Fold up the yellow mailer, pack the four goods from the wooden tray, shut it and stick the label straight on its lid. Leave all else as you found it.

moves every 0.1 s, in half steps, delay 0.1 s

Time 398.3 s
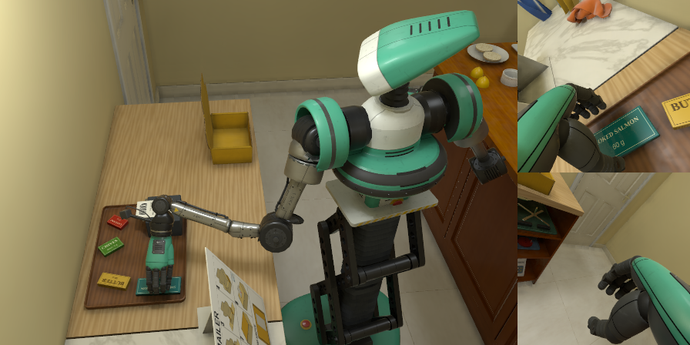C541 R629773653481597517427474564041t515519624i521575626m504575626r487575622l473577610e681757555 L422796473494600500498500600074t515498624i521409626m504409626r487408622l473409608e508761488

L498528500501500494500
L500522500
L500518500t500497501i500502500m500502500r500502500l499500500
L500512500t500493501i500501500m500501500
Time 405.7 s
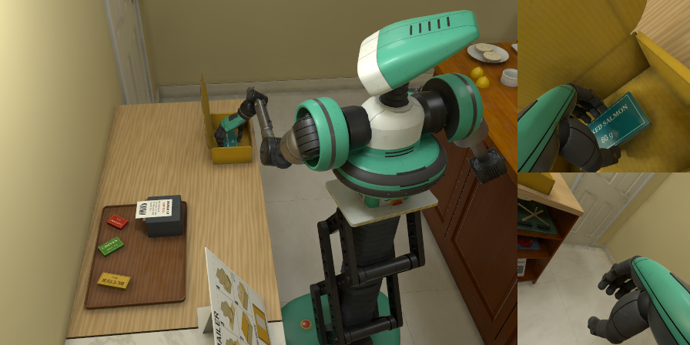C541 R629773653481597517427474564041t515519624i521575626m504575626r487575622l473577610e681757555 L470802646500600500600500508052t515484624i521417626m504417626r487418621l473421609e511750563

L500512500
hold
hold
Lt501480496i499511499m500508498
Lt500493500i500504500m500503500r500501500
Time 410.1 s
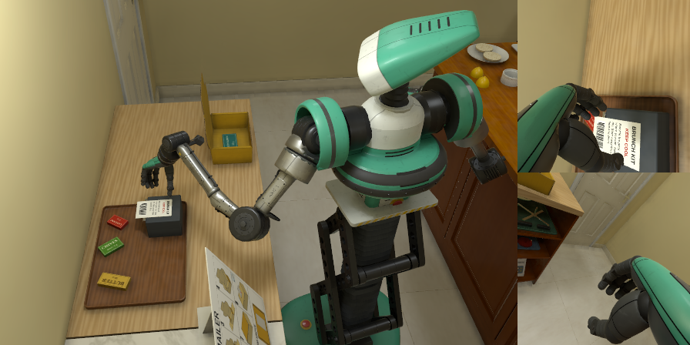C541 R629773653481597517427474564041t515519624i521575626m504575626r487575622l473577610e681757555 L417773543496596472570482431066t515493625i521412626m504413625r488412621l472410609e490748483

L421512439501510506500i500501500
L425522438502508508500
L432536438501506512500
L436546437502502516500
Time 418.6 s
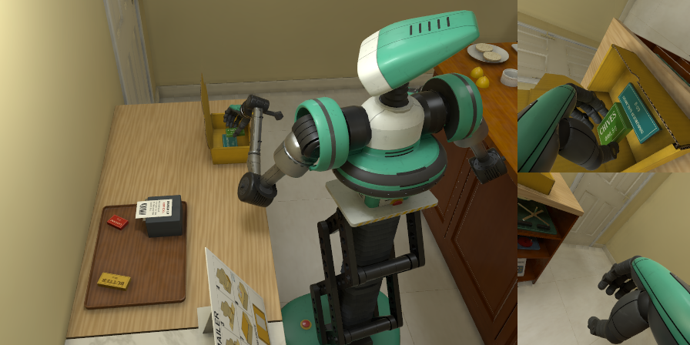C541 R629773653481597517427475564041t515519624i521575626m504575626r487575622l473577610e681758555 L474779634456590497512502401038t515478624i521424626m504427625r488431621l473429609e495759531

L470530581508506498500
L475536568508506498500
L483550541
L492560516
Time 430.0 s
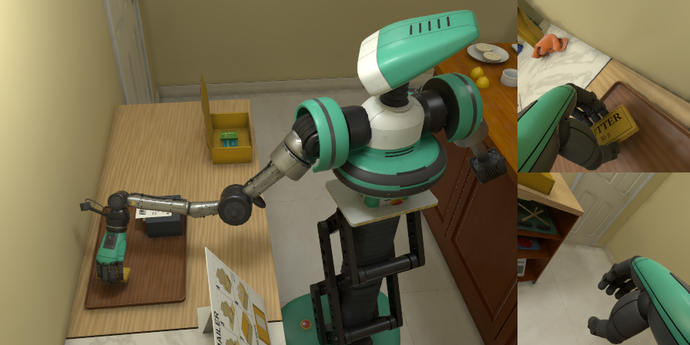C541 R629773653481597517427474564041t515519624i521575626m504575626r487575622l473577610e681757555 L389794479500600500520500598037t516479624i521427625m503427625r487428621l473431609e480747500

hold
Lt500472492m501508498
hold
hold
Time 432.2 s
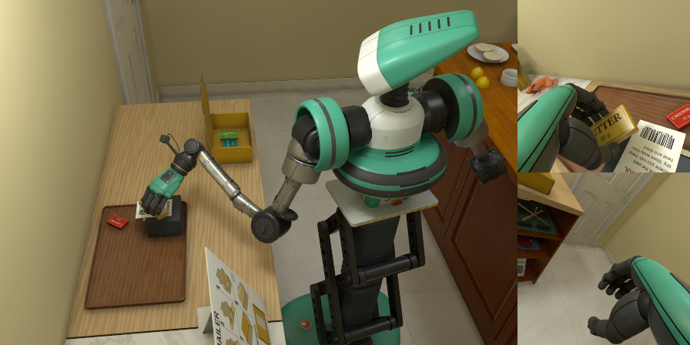C541 R629773653481597517427475564041t515519624i521575626m504575626r487575622l473577610e681757555 L417774528467594493556526578037t515479624i521427625m504427625r487428622l473431609e506764498

L566506579490534502500
L568506576490534502500e517502486
L568506576490534500500e509498486
L566506577488536501500e504498491
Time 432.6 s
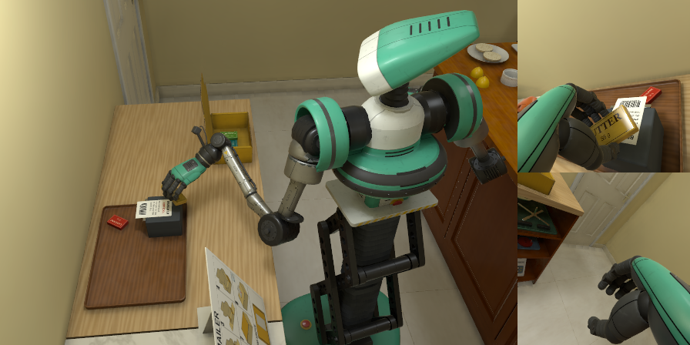C541 R629774653481597517427475564041t515519624i521575626m504575626r487575622l473577610e681757555 L430774545463593494573533560037t515479624i521427625m504427625r487428622l473431609e511765495

L566506577490536502500e503500495
L566506577490534502500
L566506577490534502500
L566506577488534501500
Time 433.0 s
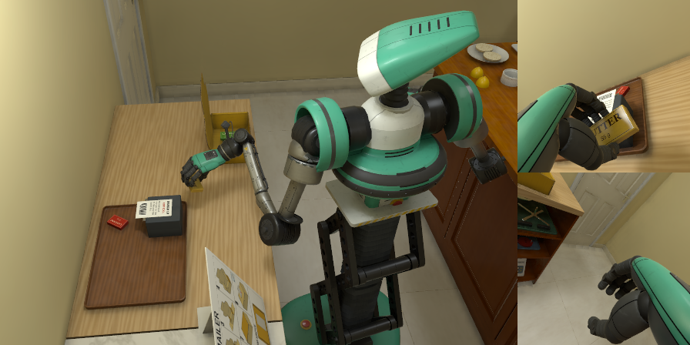C541 R629773653481597517427474564041t515519624i521575626m504575626r487575622l473577610e681758555 L444775561460592496585538537037t515479624i521427625m504427625r487428621l473431609e512765494

L566506577490534500500e489500515
L558502579492532502500
L550496580496528499500
L541490587501522496500
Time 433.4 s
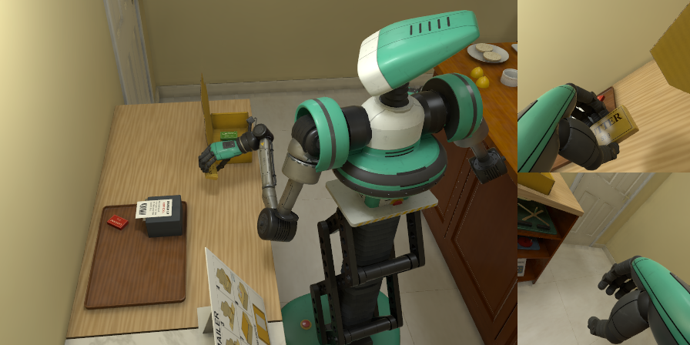C541 R629773653481597517427474564041t515519624i521575626m504575626r487575622l473577610e681757555 L457776578458591499590542513037t515479624i521427625m504427625r487428622l473431609e510765498

L535486592504518493500
L531484593506516492500
L528482592506516492500e497502573
L528480592506514492500e497498575
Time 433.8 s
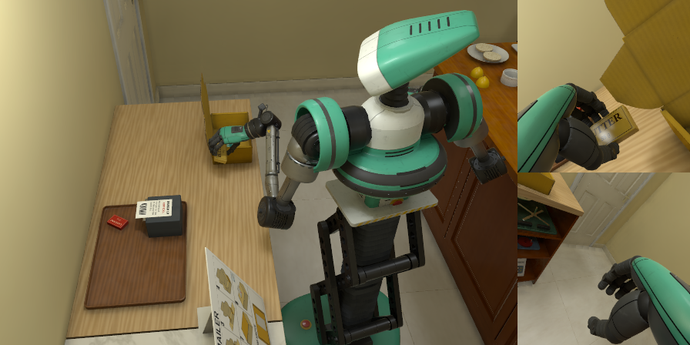C541 R629773653481597517427475564041t515519624i521575626m504575626r487575622l473577610e681757555 L465773598463592507593537502037t515479624i521427625m504427625r487428621l473431609e509768512

L528480592506514492500e502496576
L529482594508516492500e507494572
L526482592506514492500e509490570
L522490583504510491500e510486568
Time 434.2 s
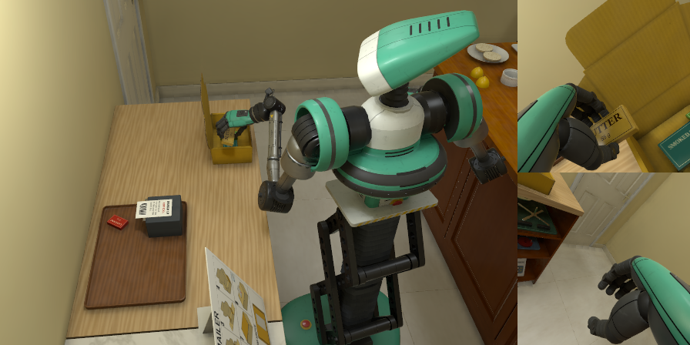C541 R629773653481597517427475564041t515519624i521575626m504575626r487575622l473577610e681758555 L471769618469594515594532494037t515479624i521427625m504427625r487428622l473431609e510767528

L515502572501504487500e499480562
L501524553495494481500e488476554
L486540536492486475500e494476551
L479550526488482474500
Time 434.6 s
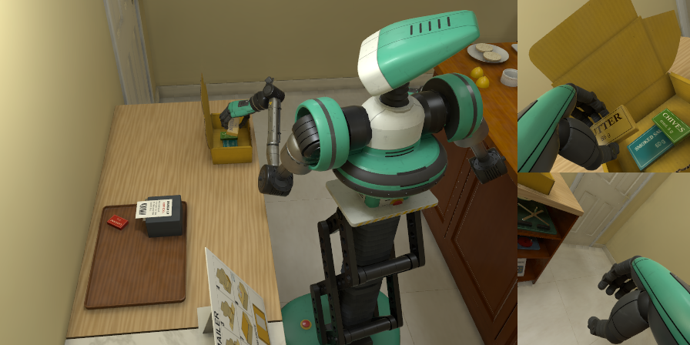C541 R629773653481597517427474564041t515519624i521575626m504575626r487575622l473577610e681757555 L474772632480597513597521494037t515479624i521427625m504427625r487428621l473431609e510763542

L478554522488480474500
L484556520488482476500t499472492r501505499
L487558515489486482500
L492560508493492489500
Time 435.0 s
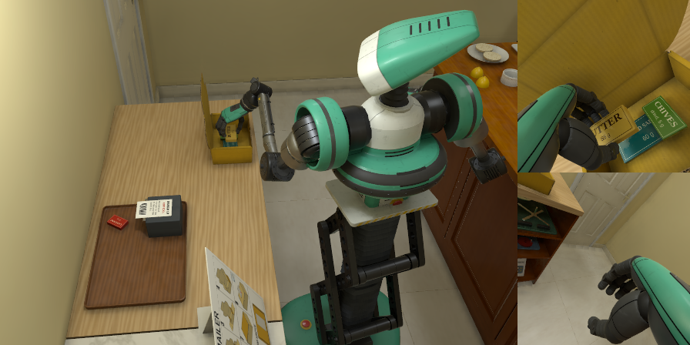C541 R629773653481597517427474564041t515519624i521575626m504575626r487575622l473577610e681757555 L471784637497600502600503506037t515479624i521428625m504427625r488428621l473431609e511758553

L497562503
L498556499
L500548498e494504491
L500534500e486502491
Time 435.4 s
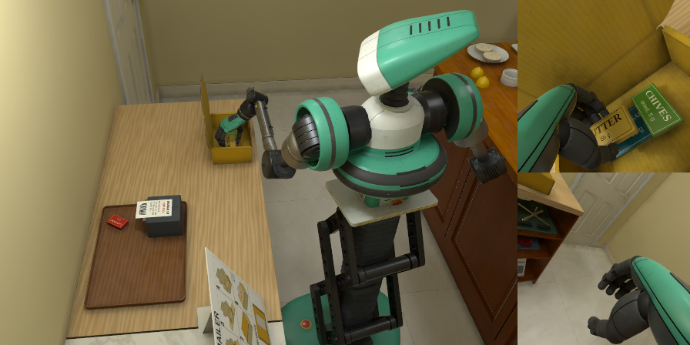C541 R629773653481597517427474564041t515519624i521575626m504575626r487575622l473577610e681757555 L470797637500600500600500508037t514479624i521428625m504427625r488428622l473431609e512757555

L498522500t501472492m500507498e488500495
L500510500e495500497
L500502500
hold
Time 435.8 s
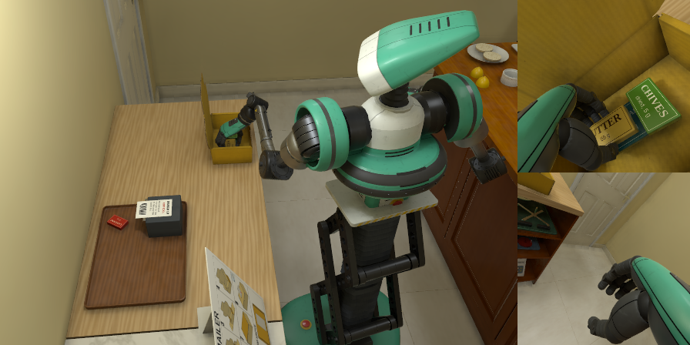C541 R629773653481597517427474564041t515519624i521575626m504575626r487575622l473577610e681758555 L470801637500600500600500508037t514479624i521428625m504427625r488428622l473431609e510757554

hold
Lt501485497i500508498m500504499r500502499
Lt501500500i500501500m500501500r500501500
Lt500501500i500499500m500499500r500499500l500499500
Lt500501500i500498500m500498500r500498500l500498500
Lt500501500i500498500m500497500r500497500l500497500
Lt500502500i500497500m500497500r500497500l500496500
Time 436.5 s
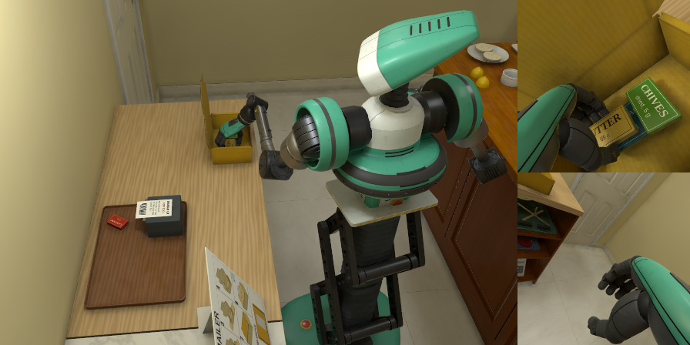C541 R629773653481597517427474564041t515519624i521575626m504575626r487575622l473577610e681758555 L470801637500600500600500508041t514482624i521426625m504426625r488426622l473429609e510757554

Lt500509500i500492500m500492500r500492500l500487500
Lt500507500i500493500m500494500
hold
Lt501501500i500499500
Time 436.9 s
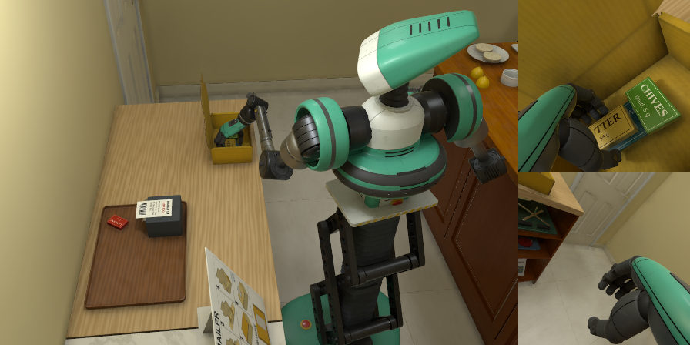C541 R629773653481597517427474564041t515519624i521575626m504575626r487575622l473577610e681758555 L470801637500600500600500508055t514488624i521419625m504419625r488418622l473417609e510757554

L500482500
L500450500
L501428496502500501500
L502426491503500503500
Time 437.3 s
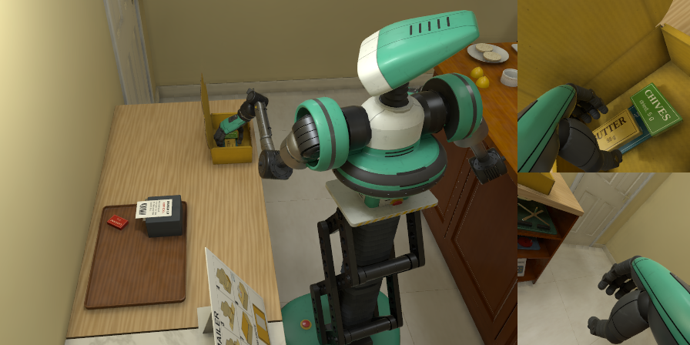C541 R629773653481597517427475564041t515519624i521575626m504575626r487575622l473577610e681758555 L470794637500600500600500508056t515489624i521418625m504418625r488418622l473416609e510756554

L505440480506500509500
L510454465512500518500t500499500
L514468449516500525500t499500500l500499500
L516474440519500528500t499500500
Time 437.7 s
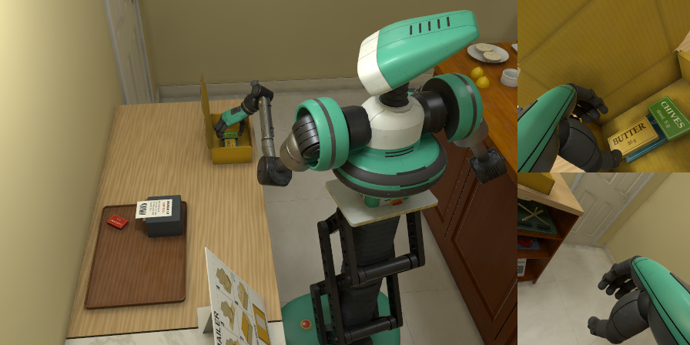C541 R629774653481597517427475564041t515519624i521575626m504575626r487575622l473577610e681758555 L471782632490599508599509508056t515489624i521418625m504418625r488418622l473416609e509759549

L518478438522500530500t500501500e491530412
L518480438522500530500
L516480439521500528500i500499500m500499500r500499500
L514480439521500528500
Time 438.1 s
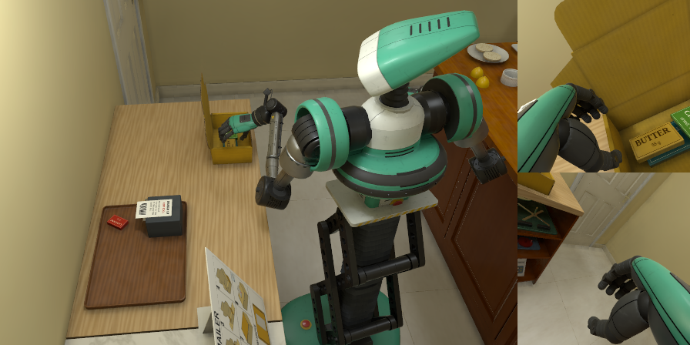C541 R629773653481597517427474564041t515519624i521575626m504575626r487575622l473577610e681758555 L474777619470592523595528511056t515489624i521418625m504418625r488418622l473415609e508766532

L503482437518498524500
L484486434512496518500
L461490431508490508500e480490433
L441494428504486499500e480486441
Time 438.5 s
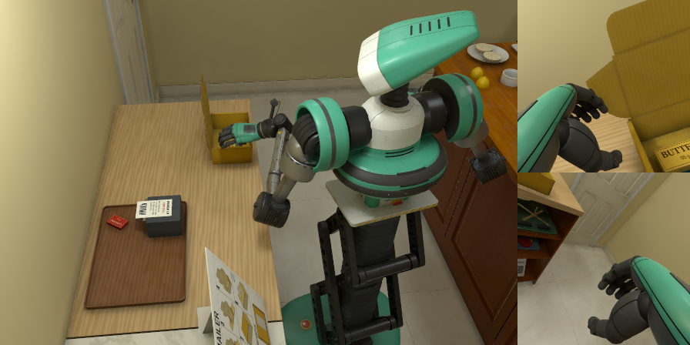C541 R629773653481597517427474564041t515519624i521575626m504575626r487575622l473577610e681758555 L472773606456583533590541517057t515489624i521417625m504417625r488417622l473415609e506767514

L431496426501484494500m500499500r500499500l500499500e485486446
L429496427501482494500e488486449
L431494426501482494500e491484453
L430494424499482494500e493484454
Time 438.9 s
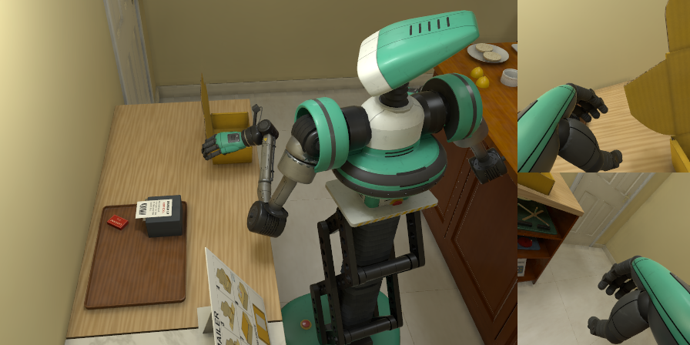C541 R629773653481597517427474564041t515519624i521575626m504575626r487575622l473577610e681758555 L457773590455585529588537529058t515489624i521417625m504417625r488416621l473414609e502764502

L429496427499482494500t500501500i500499500e497486462
L425498430498480492500e499490469
L421498437500476492500e495492487
L413502447500472490500e486496512
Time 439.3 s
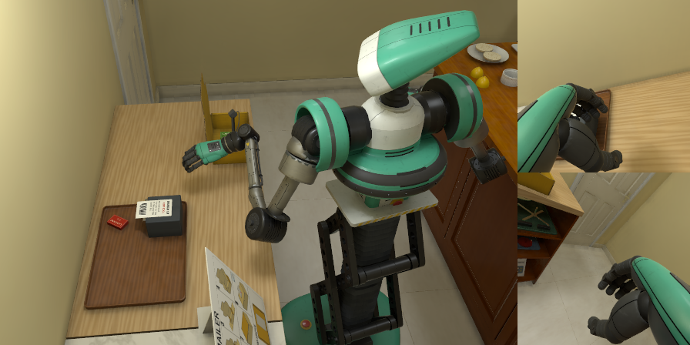C541 R629773653481597517427474564041t515519624i521575626m504575626r487575622l473577610e681758555 L442772574457587522586532541059t515490624i521417625m504417625r488416621l473414609e502761493

L407506457499470486500m500499500r500499500l500499500e477500532
L403508464497468486500e470498546
L401508464497466486500t500501500i500499500e463492552
L403508464499466486500e458486555
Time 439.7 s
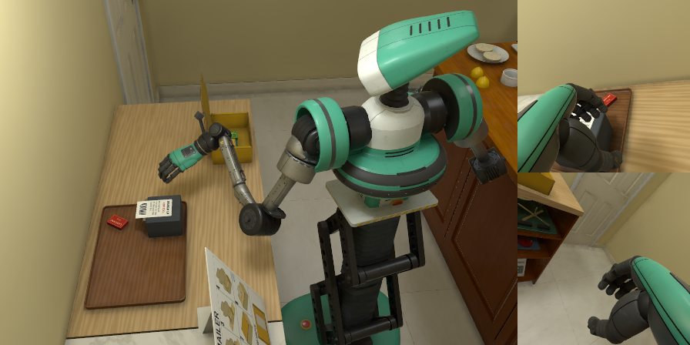C541 R629773653481597517427474564041t515519624i521575626m504575626r487575622l473577610e681758555 L422774565462592512577524559059t515490624i521416625m504416625r488415621l473413609e497760498

L403508464499466486500e454480556
L403508464499466486500e449472560
L404512461499468486500e450466555
L412522458501472485500e454462548
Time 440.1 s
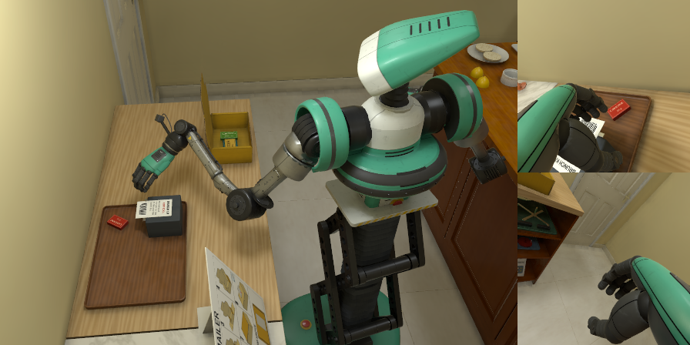C541 R629773653481597517427474564041t515519624i521575626m504575626r487575622l473577610e681757555 L402776557471596503563516576060t515491624i521416625m504416625r488415621l473413609e488756510

L422534451503478485500e461464534
L434548442504484485500
L441558436506490482500
L445562435508492482500
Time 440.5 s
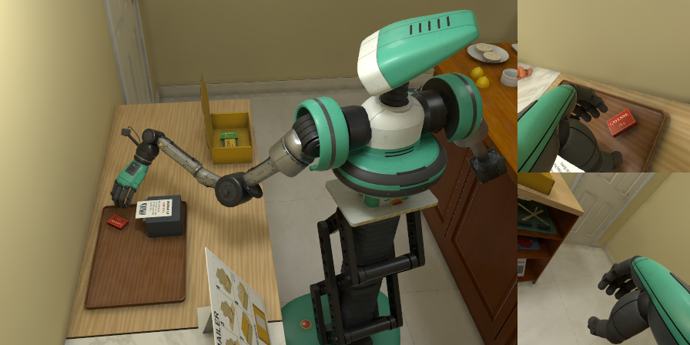C541 R629773653481597517427474564041t515519624i521575626m504575626r487575622l473577610e681757555 L387786545483599502552507585060t515491624i521416625m504416625r488415621l473413609e479749517

L459550450507494488500
L480524476503496495500
hold
hold
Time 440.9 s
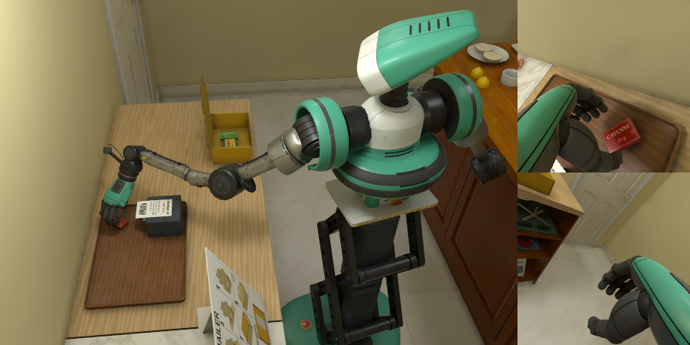C541 R629773653481597517427474564041t515519624i521575626m504575626r487575622l473577610e681757555 L380794537492599506549499587060t515491624i521416625m504416625r488415621l473413609e475743520

hold
L495518503
L489536505500498500500
L491536504
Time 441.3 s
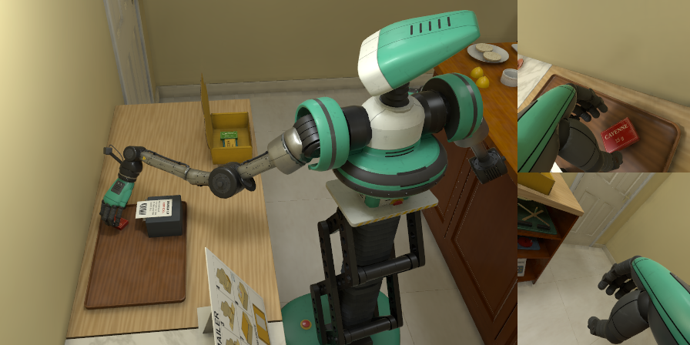C541 R629773653481597517427474564041t515519624i521575626m504575626r487575622l473577610e681757555 L379796538491599506549500587060t515491624i521416625m504416625r488415621l473413609e474742521

L497526503500498500500
L500522502
L500520500t500497500i500503500m500502500r500503500l500503500
L500514498t500493500i499504500
